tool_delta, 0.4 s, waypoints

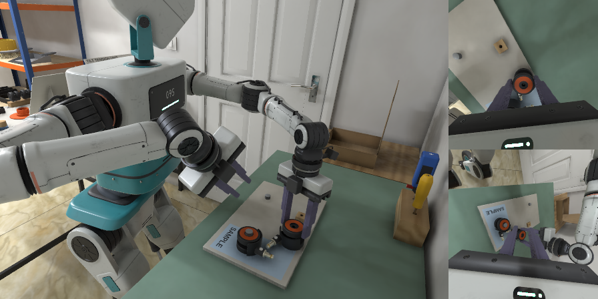R 48 355 563, 43 71 56, 61 -69 40, 30. L 209 504 607, 0 100 0, 62 0 -79, 58. Base. Camera 1372, 2 43 90, 100 -4 0

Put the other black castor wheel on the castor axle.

R500500500501501500500 L503500505501500499490 B500500500
